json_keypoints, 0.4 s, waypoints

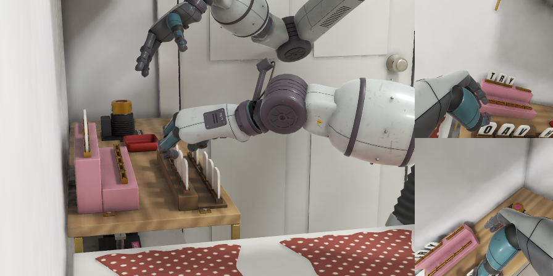R 675 -154 262, 20 73 -65, 70 -57 -43, 119, tips 21 -14 152, 30 130 154, 6 130 155. L 666 275 142, 22 -76 -60, -97 -23 -8, 21, tips 21 -37 153, 30 -79 155, 5 -78 155. Base. Camera 791 1537 482, -13 -96 -25, -99 14 -1
{"right": {"points": [651.6, -241.7, 340.0, 626.8, -114.0, 291.8, 723.9, -193.4, 231.9], "thumb": [21.3, -13.6, 151.9], "index": [29.9, 129.6, 153.6], "middle": [5.7, 130.3, 154.5]}, "left": {"points": [639.2, 366.8, 214.6, 646.4, 270.4, 140.6, 685.7, 279.6, 143.6], "thumb": [21.1, -37.5, 153.0], "index": [30.1, -78.5, 154.8], "middle": [5.3, -78.3, 154.8]}, "base": [0.0, 0.0, 0.000]}

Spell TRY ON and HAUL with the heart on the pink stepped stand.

{"right": {"points": [652.3, -242.0, 339.4, 627.5, -114.4, 291.1, 724.5, -194.0, 231.3], "thumb": [21.2, -13.5, 151.9], "index": [30.0, 129.5, 153.6]}, "left": {"points": [632.8, 373.8, 210.1, 639.2, 277.3, 136.2, 678.3, 286.1, 139.0], "thumb": [21.1, -37.3, 153.0], "index": [30.1, -78.6, 154.8]}, "base": [0.3, -0.2, 0.000]}
